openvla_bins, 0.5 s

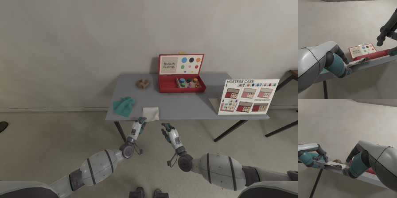R 109 215 744, -44 -26 86, 0 -96 -29, 14, tips 22 34 153, 23 82 155, 9 54 93. L -33 182 814, 46 -28 84, 1 95 31, 6, tips 21 -39 153, 24 -77 155, 9 -55 93. Base. Head 0 48. Camera 733, 0 -67 -74

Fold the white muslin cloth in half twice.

128 128 128 128 128 128 31 128 128 128 128 128 128 128 128 128 128 128 125 128 128 128 0 128 121 128 129 134 128 128 128 128 128 128 128 128 128
